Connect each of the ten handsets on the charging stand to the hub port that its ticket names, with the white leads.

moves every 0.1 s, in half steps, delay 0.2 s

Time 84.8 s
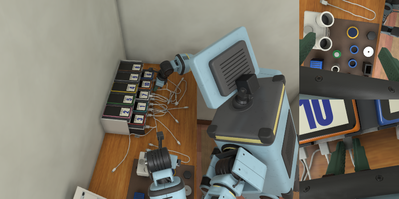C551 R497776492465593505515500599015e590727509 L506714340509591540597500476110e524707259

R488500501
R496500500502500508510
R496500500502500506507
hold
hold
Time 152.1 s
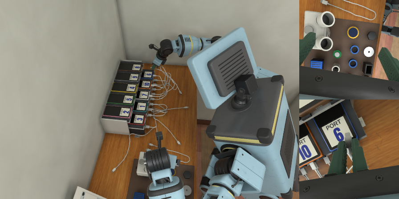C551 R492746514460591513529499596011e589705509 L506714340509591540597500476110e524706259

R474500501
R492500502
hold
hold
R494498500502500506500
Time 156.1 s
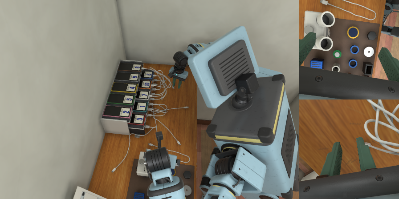C551 R534766487493599488412500548027e610714518 L506714340510591540597500476110e524706259

R500500500500504500500
R504498504502528498500
R508498508504554496500
R510500508506564494500
R510500508504564492500
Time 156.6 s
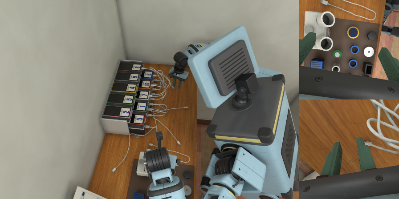C551 R534766487493599490420500560027e611714519 L505714340510591540597500476110e524706259

R508500508504564492500
R510500510504566494500e500490500
R512500509502566492500e500488500
R512498509500566492500
R510500506500566492500
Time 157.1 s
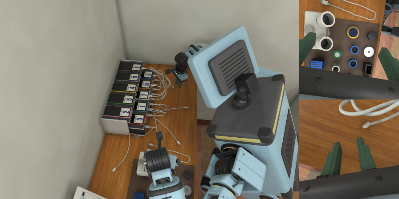C551 R537766490495600499469500595027e611712519 L505714340510591540597500476110e524706259

R510502506500566490500
R510500506498564490500
R510500508498564490500
R508500506498564490500e494494498
R508502506496564490500e500494500
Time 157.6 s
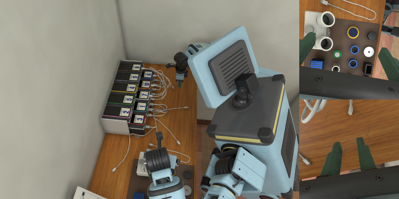C551 R540766492504600499530500595027e610712518 L505714340510591540597500476110e524706259

R506502506494564490500e500498500
R506504506493564488500
R504502504490564490500
R504504504488564489500
R502502506488564489500
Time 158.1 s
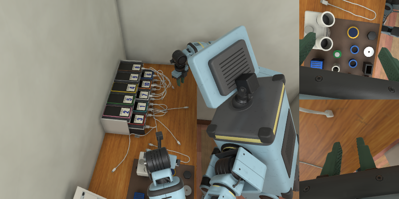C551 R542766493511599490579497561027e610712518 L505714340510591540597500476110e524706259

R500504506486562489500
R496506506484562491500e518504505
R494508508482562493500
R492508508478562495500
R488508507474560497500
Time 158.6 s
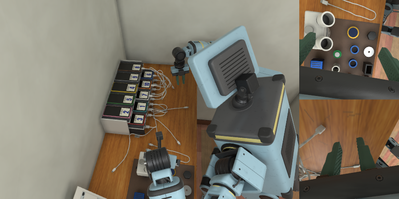C551 R541768495508595471600493505027e614715519 L505715340510591540597500476110e524707259

R484508509474560499500
R481510511472560501500
R479510513472558505500e540512504
R479510513472558509500e544508504
R477510515473558513500
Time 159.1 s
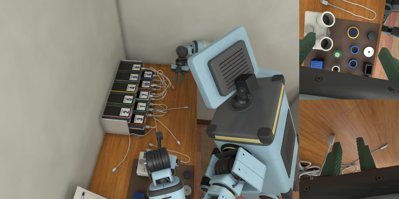C551 R537770498487585449587485453027e622719521 L505714340510591540597500476110e524706259

R479512515477554515500
R488504509487534511500
R496500504496512504500
hold
hold
